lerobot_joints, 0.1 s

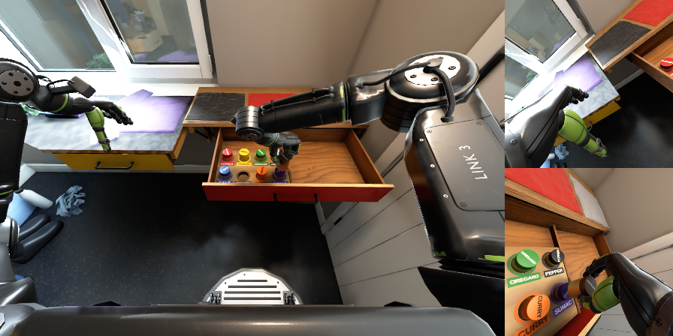R joints 107 9 -117 92 79 -102 125, 492 -106 125, -10 -22 -97, 64 -76 11, 33, tips 16 21 124, 24 68 125, 6 69 126, -10 43 56, -22 42 50. L joints 47 58 -11 108 60 -101 21, 480 383 239, 0 0 -100, -100 0 0, 96, tips 15 12 123, 21 -106 124, 4 -106 125, -13 -107 122, -28 -104 102. Torso joints 241. Base. Head 0 50. Camera 99 2 543, 64 0 -77, 0 -100 0
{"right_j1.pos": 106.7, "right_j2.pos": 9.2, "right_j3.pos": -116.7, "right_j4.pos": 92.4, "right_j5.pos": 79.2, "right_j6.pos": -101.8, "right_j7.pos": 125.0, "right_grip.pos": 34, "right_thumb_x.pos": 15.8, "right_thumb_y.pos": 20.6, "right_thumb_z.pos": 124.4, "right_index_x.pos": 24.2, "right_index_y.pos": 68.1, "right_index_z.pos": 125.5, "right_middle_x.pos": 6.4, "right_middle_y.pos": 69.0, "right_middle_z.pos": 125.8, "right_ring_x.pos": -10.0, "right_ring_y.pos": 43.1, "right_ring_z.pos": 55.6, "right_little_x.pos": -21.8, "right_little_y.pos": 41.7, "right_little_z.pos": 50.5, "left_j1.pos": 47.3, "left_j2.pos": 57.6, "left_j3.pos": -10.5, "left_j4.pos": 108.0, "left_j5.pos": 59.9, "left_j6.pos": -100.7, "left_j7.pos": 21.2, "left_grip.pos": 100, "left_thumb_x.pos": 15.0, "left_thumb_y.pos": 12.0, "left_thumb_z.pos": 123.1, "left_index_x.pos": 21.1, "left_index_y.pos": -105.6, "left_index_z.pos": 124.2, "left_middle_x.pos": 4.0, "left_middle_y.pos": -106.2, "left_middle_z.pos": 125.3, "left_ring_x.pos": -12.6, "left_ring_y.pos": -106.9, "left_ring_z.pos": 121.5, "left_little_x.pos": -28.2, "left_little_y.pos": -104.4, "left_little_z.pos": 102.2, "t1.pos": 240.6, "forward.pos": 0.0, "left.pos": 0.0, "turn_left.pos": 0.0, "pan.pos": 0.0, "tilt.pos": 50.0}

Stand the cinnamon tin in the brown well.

{"right_j1.pos": 106.8, "right_j2.pos": 5.7, "right_j3.pos": -115.8, "right_j4.pos": 92.3, "right_j5.pos": 77.2, "right_j6.pos": -99.3, "right_j7.pos": 121.5, "right_grip.pos": 19, "right_thumb_x.pos": 16.9, "right_thumb_y.pos": 38.0, "right_thumb_z.pos": 120.6, "right_index_x.pos": 22.9, "right_index_y.pos": 59.4, "right_index_z.pos": 123.4, "right_middle_x.pos": 6.2, "right_middle_y.pos": 60.1, "right_middle_z.pos": 123.1, "right_ring_x.pos": -10.1, "right_ring_y.pos": 43.3, "right_ring_z.pos": 55.4, "right_little_x.pos": -21.1, "right_little_y.pos": 40.8, "right_little_z.pos": 51.0, "left_j1.pos": 47.3, "left_j2.pos": 57.6, "left_j3.pos": -10.5, "left_j4.pos": 108.1, "left_j5.pos": 59.8, "left_j6.pos": -100.7, "left_j7.pos": 21.2, "left_grip.pos": 100, "left_thumb_x.pos": 15.0, "left_thumb_y.pos": 12.0, "left_thumb_z.pos": 123.1, "left_index_x.pos": 21.1, "left_index_y.pos": -105.6, "left_index_z.pos": 124.2, "left_middle_x.pos": 4.0, "left_middle_y.pos": -106.2, "left_middle_z.pos": 125.3, "left_ring_x.pos": -12.6, "left_ring_y.pos": -106.9, "left_ring_z.pos": 121.5, "left_little_x.pos": -28.2, "left_little_y.pos": -104.4, "left_little_z.pos": 102.2, "t1.pos": 240.5, "forward.pos": 0.0, "left.pos": 0.0, "turn_left.pos": 0.0, "pan.pos": 0.2, "tilt.pos": 50.0}
